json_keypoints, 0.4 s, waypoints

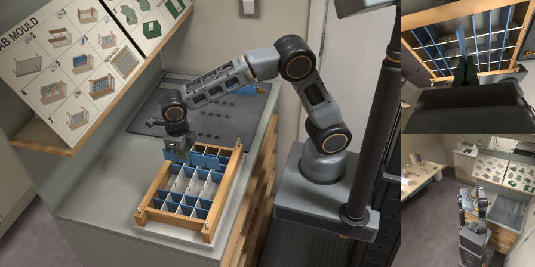R 452 232 158, 0 -1 -100, 4 -100 1, 2. Base. Camera 18 934 968, 34 -66 -67, -92 -37 -10
{"arm": {"points": [452.1, 232.4, 278.4, 451.7, 242.9, 158.4, 452.5, 220.6, 158.5]}, "base": [0.0, 0.0, 0.000]}

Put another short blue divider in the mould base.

{"arm": {"points": [449.2, 280.4, 242.5, 448.5, 290.5, 122.5, 449.5, 270.2, 122.5]}}
